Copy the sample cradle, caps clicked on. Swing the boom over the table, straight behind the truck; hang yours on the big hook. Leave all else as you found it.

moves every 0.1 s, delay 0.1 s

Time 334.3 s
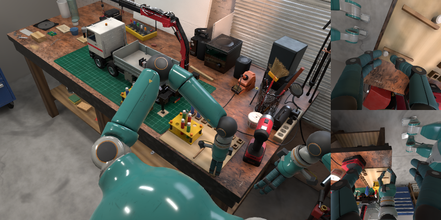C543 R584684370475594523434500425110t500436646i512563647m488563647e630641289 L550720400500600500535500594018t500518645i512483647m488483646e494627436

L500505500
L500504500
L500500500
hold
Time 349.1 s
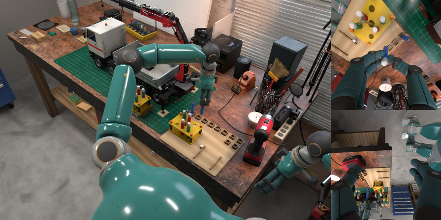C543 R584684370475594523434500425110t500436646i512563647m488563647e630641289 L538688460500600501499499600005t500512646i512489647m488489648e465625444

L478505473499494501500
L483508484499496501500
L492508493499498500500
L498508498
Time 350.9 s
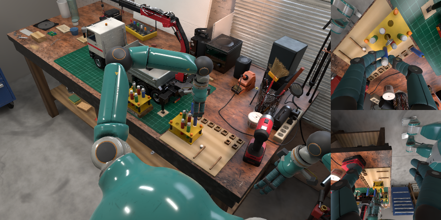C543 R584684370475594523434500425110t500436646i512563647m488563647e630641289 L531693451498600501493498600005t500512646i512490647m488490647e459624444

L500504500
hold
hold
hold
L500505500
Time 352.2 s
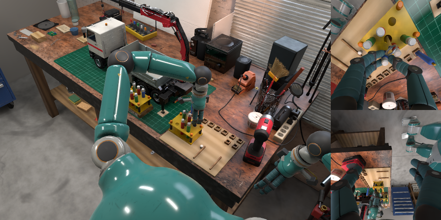C543 R584684370475594523434500425110t500436646i512563647m488563647e630641289 L531704452498600501493498600007t500513646i512489647m488489647e460628446

Lt500503500i500496500m500497500
Lt500504500i500495500m500496500
hold
Lt500502499
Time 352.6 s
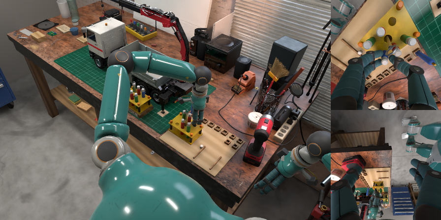C543 R584684370475594523434500425110t500436646i512563647m488563647e630641289 L531704452498600501493498600016t500517646i512484647m488485647e460628446

hold
Li500500499
L500498500
L500491500500501500500
L501482499500504500500t500501500i500499500m500499499e500491495
L507475494500515500500
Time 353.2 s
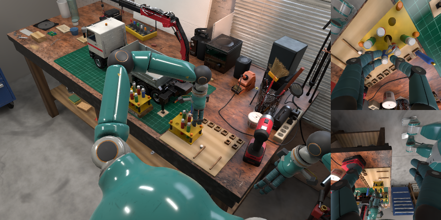C543 R584684370475594523434500425110t500436646i512563647m488563647e630642289 L531701452498600501494499600016t500517645i512484646m488484647e460626445

L513474487500527500500m500499500
L518482479500533500500
L517495472499533500500
L507504468499533500500
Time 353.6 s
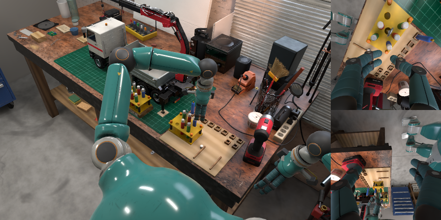C543 R584684370475594523434501425110t500436646i512563647m488563647e630642289 L537692445499600502532498595018t500518645i512483646m488483647e465624443

L497510469499534500500e500501501
L493521477499534500500e498506504
L494532486498532500500e500514507
L496537493498529500500
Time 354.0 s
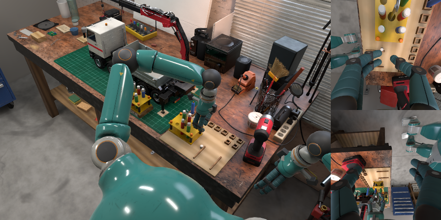C543 R584684370475594523434501425110t500436646i512563647m488563647e630641289 L537699433500600501574499567018t500518645i512483646m488483647e465627445

L498536497499524500500
L499529498500513500500
L500522499500504500500
L500514500
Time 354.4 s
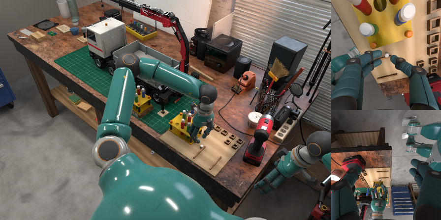C543 R584684370475594523434500425110t500436646i512563647m488563647e630642289 L536713432500600500590500544018t500518645i512483646m488483647e467634448

L500508500
L500503500
hold
hold
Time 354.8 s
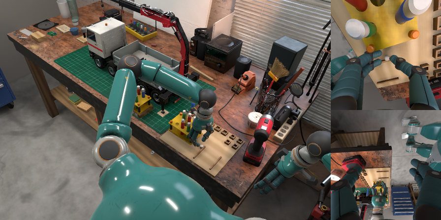C543 R584684370475594523434500425110t500436646i512563647m488563647e630642289 L536716432500600500590500544018t500518645i512483646m488483647e467635448

L501501500
L502503500
L503504500
L502505500
L501505500
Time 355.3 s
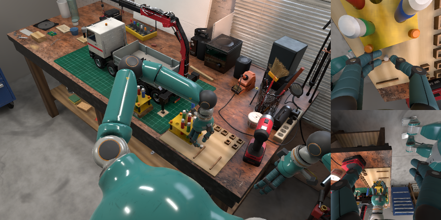C543 R584684370475594523434500425110t500436646i512563647m488563647e630642289 L537717432500600500590500544018t500518645i512483646m488483647e468636448

L500505500
L500504500
L500505500
L501505500
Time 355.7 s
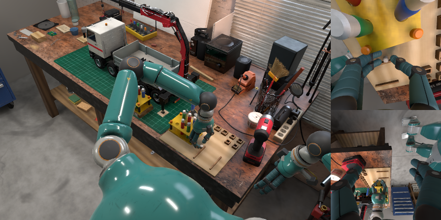C543 R584684370475594523434500425110t500436646i512563647m488563647e630642289 L537719432500600500590500544018t500518645i512483646m488483647e469637449

L500505500
L500505500
L500505500
L500504500
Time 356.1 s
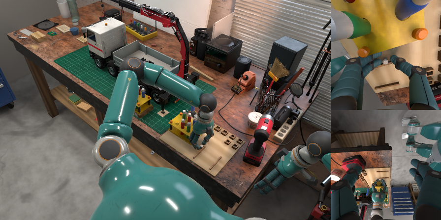C543 R584684370475594523434500425110t500436646i512563647m488563647e630642289 L537721432500600500590500544018t500518645i512483646m488483647e469638449

L500500500
hold
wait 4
Lt500496500i500505500m500505500
hold
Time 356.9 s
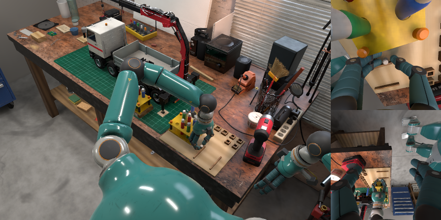C543 R584684370475594523434500425110t500436646i512563647m488563647e630642289 L537721432500600500590500544018t500518645i512483646m488483647e469638449

Lt500496500m500506500
Lt500496500i500505500m500506500
Lt500496500i500505500m500506500
Lt500501500i500505500m500501499
